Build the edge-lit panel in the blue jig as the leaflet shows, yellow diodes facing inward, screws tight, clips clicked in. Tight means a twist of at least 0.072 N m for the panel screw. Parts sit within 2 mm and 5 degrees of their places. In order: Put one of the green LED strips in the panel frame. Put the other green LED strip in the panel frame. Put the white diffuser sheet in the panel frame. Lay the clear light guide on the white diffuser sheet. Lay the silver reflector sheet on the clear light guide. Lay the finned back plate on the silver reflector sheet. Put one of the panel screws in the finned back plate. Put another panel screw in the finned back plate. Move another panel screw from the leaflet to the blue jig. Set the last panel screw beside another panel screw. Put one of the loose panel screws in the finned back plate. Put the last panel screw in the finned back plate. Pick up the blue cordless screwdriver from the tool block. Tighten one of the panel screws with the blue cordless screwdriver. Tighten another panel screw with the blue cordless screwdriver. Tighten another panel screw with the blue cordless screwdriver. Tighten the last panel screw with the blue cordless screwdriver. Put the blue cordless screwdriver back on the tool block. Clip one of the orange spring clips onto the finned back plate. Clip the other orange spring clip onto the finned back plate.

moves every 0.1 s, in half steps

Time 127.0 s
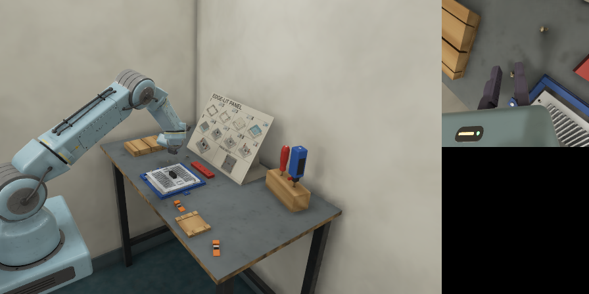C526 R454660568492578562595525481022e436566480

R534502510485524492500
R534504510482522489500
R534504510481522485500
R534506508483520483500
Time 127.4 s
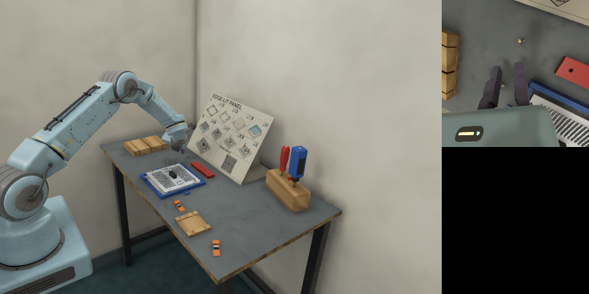C526 R461661570509585552592513463022e422567490

R530506507483518483500
R523506506485516486500
R513504508490510488500
R509502503
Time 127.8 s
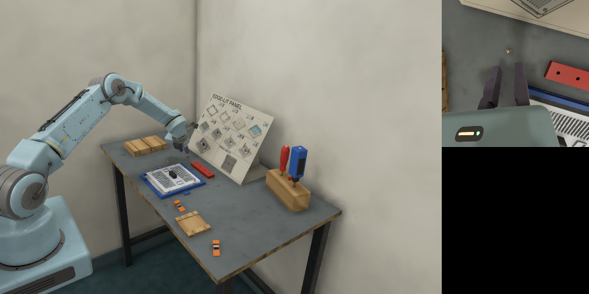C526 R465662572522588543589501454022e410573498

R504502499498502498500
hold
hold
R505516515500500500504
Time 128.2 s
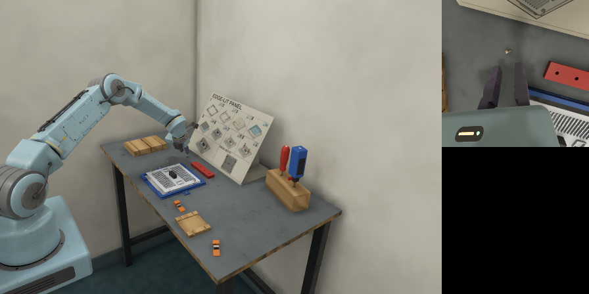C526 R466662572522588542588500453022e410574499

R509530529
R509536531
R506528521
R502524512
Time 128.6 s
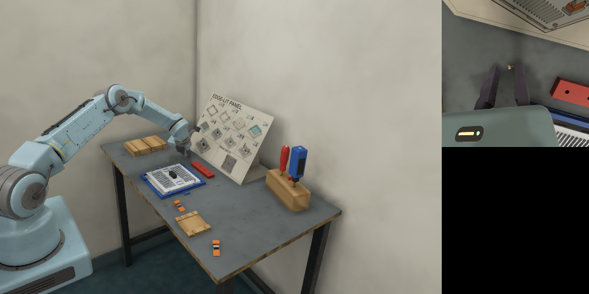C526 R467669578522588542588500453026e411583502

R499518506
R498510502
hold
hold
R498504500500500500474
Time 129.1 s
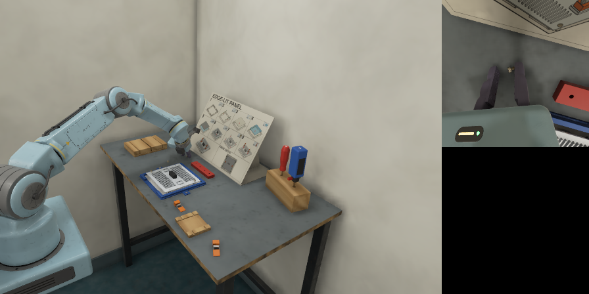C526 R467670578522588542588500453026e411585502

hold
hold
hold
hold
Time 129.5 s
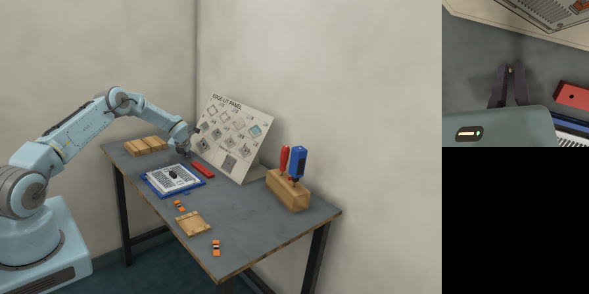C526 R467670578522588542588500453011e411585502

hold
R498496500
R498482500
R483470497
